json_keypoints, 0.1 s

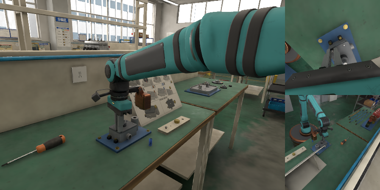R 699 -253 71, 0 0 -100, 93 -36 0, 10. Camera 289 212 390, 53 -80 -28, -83 -56 4
{"arm": {"points": [698.6, -252.6, 190.8, 685.2, -247.4, 70.8, 713.0, -258.0, 70.9]}}

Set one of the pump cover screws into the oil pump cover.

{"arm": {"points": [699.0, -252.5, 191.4, 693.4, -244.6, 71.3, 705.3, -260.9, 71.4]}}
